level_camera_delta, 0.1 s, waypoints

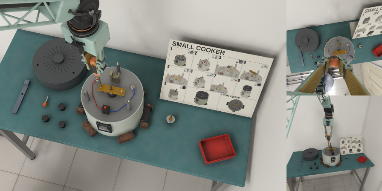R -166 1023 614, 1 100 3, 86 0 -51, 32. Base. Camera 2141, 0 90 44, 100 0 0

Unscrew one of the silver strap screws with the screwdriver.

R501503499499425500469 B500500500
